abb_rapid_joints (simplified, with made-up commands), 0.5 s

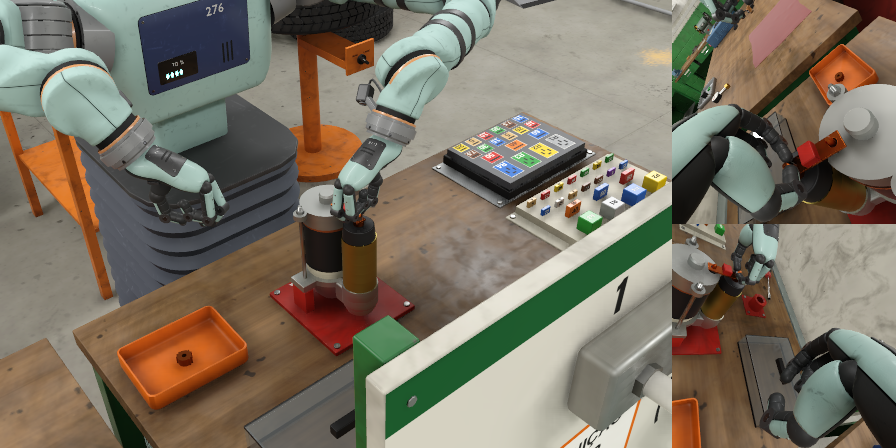R joints 117 90 -107 123 112 -47 26, 446 -218 252, 0 0 -100, 76 65 0, 6, tips 14 26 91, 15 52 91, 5 37 62. L joints 87 45 -71 94 116 -63 2, 489 -4 185, 0 1 -100, -20 98 1, 0, tips 15 -29 91, 17 -47 92, 5 -37 58. Torso joints 278. Base. Camera 1133 -520 795, -64 48 -60, 62 79 -3
T_ROB_R: MoveAbsJ [117.2,90.0,-107.1,123.1,112.2,-46.9,26.3], v10, fine, tool0;
T_ROB_R: g_MoveTo 5.9;
T_ROB_R: Set_thumb [14.3,26.0,90.8];
T_ROB_R: Set_index [15.1,52.4,91.4];
T_ROB_R: Set_middle [5.4,36.7,62.0];
T_ROB_L: MoveAbsJ [87.2,44.6,-71.4,93.8,116.3,-62.9,2.5], v10, fine, tool0;
T_ROB_L: g_MoveTo 0.2;
T_ROB_L: Set_thumb [15.4,-29.0,90.8];
T_ROB_L: Set_index [17.4,-46.6,92.5];
T_ROB_L: Set_middle [5.1,-36.9,57.6];
Set_torso [277.7];
Set_base [0.0,0.0,0.0];

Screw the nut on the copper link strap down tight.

T_ROB_R: MoveAbsJ [116.9,89.7,-107.1,122.6,112.5,-46.8,25.9], v10, fine, tool0;
T_ROB_R: g_MoveTo 6.2;
T_ROB_R: Set_thumb [13.9,26.2,90.9];
T_ROB_R: Set_index [15.4,52.2,91.9];
T_ROB_R: Set_middle [5.4,36.8,61.3];
T_ROB_L: MoveAbsJ [84.8,35.5,-64.6,76.1,140.3,-86.9,-31.9], v150, fine, tool0;
T_ROB_L: g_MoveTo 0.0;
T_ROB_L: Set_thumb [16.4,-41.4,84.8];
T_ROB_L: Set_index [18.2,-34.2,84.5];
T_ROB_L: Set_middle [5.1,-36.9,55.1];
Set_base [0.0,0.1,0.0];
